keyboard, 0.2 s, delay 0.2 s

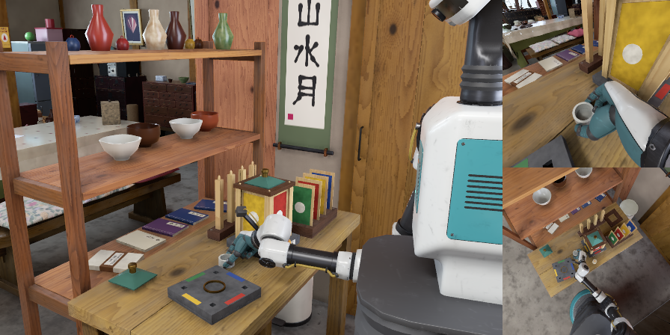R -62 620 1193, -64 77 2, 3 0 100, 30, tips 15 15 125, 15 78 126, 6 44 75, -10 40 66, -22 40 59. Base. Camera 640, 0 27 96, 100 -1 0

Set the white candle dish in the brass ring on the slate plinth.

> x17 thumb 1 7 -1 index 2 -8 -2 middle -1 0 -2 ring 0 0 -2 little 0 0 -1
